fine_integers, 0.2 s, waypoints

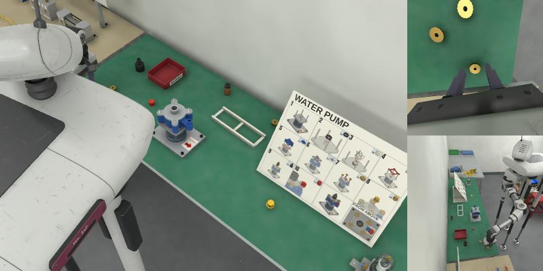R 662 435 33, -1 0 -100, -99 12 1, 43. Base. Camera -206 -543 1250, 55 30 -78, 47 -88 -1
66180,43454,3262,20767,-23436,-134,4257,0,0,0

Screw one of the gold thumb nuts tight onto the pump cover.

66354,43545,1662,20799,-23443,-138,4257,-12,-4,0
